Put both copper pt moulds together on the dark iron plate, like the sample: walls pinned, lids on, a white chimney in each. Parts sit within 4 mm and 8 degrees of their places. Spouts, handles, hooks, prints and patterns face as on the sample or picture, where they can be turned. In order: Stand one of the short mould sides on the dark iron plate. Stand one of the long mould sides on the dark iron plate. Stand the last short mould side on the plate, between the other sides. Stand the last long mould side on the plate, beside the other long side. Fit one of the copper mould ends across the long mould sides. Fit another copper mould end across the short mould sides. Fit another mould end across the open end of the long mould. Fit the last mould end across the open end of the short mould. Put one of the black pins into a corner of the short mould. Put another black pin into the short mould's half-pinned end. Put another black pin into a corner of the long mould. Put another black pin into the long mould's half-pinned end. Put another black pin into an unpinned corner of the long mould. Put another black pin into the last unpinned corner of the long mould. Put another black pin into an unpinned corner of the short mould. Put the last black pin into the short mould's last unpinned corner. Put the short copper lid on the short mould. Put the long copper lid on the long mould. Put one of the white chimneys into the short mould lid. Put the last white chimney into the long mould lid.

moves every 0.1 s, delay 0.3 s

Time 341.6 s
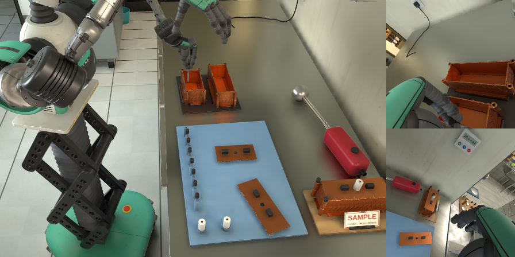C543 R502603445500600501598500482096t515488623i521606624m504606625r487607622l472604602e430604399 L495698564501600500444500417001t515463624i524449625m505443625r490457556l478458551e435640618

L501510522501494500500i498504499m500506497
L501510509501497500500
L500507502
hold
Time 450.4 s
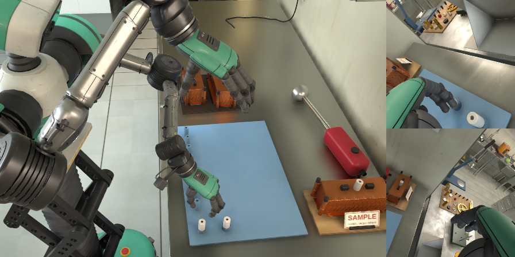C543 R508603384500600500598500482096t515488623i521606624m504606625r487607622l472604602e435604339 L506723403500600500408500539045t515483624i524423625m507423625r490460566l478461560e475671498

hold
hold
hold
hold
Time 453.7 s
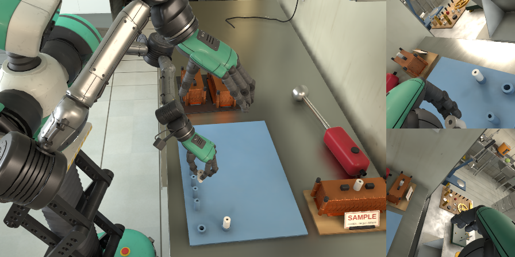C543 R508603385500600500598500482096t515488623i521606624m504606625r487607622l472604602e435604339 L505711438501600499408501540011t515468624i524444626m506439625r490459557l479460552e466662533

L497495567r500498499l500499499
L497496567t502485495i498509497m499507497
L497496567t502487496i498507497m499505498
L497495566
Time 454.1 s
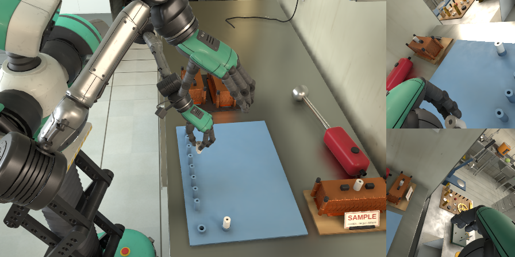C543 R508603385500600501598500482096t515488623i521606624m504606625r487607622l472604602e435604339 L504709466500600499408501539011t515468624i524444626m506439625r490458556l478459551e446652554

L498495566m500505498
L498495567e451475509
L498496567500499500500t502486496i498508497m500506498
L498496567
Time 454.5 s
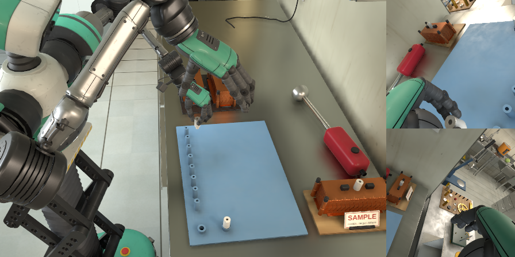C543 R508603385500600501598500482096t515488623i521606624m504606625r487607622l472604602e435604339 L503707494500600499408500539012t515468624i524444626m506439625r490457556l478458551e423638564

L497497567t503485495i498509497m500507497
L498496567t503483495i498510497m500508497
L497497566501500501500t503482494e481496498
L497498566i497511496e485504499
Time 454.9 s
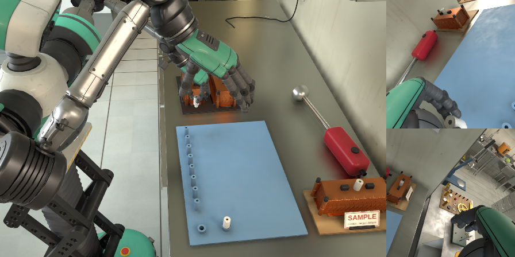C543 R508603385500600500598500482096t515488623i521606624m504606625r487607622l472604602e435604339 L502706522500600499408501538012t515468624i524444626m506439625r490457556l478458551e407630565

L497500566
L498501564500500500500
L498504560
L498508550
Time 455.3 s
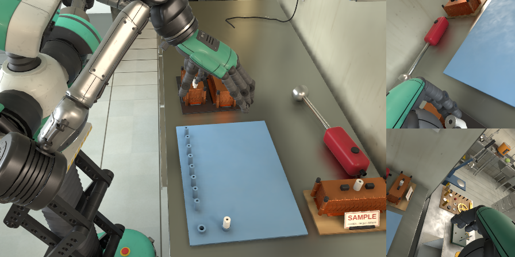C543 R508603385500600500598500482096t515488623i521606624m504606625r487607622l472604602e436604340 L501705551499600499407500538011t515467624i524444626m506439625r490457556l478458551e400630565

L498510537
L499511521
L500511508
L500507501
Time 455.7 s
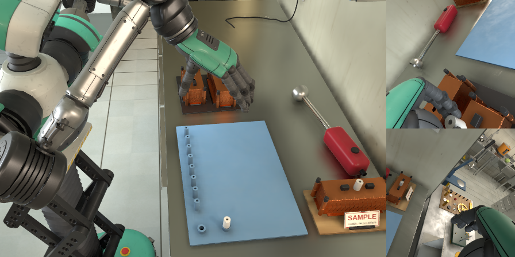C543 R508603385500600500598500482096t515488623i521606624m504606625r487607622l472604602e435604340 L500708572500600499407500538011t515467624i524444626m506439625r490457556l478458551e402634565

hold
hold
L500499500
L500500500
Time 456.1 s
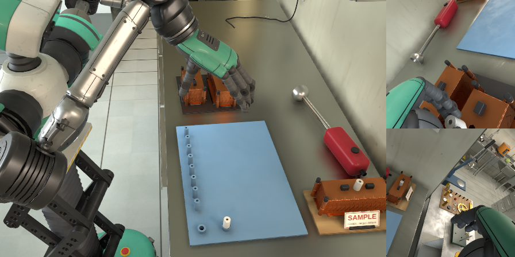C543 R508603385500600500598500482096t515488623i521606624m504606625r487607622l472604602e435604340 L500711574500600499407500538011t515467624i524444626m506439625r490457556l478458551e403635565

L499503499498500500500
L498506498497500500500
L498508498497500499500
L498508499
L499506499499500500500
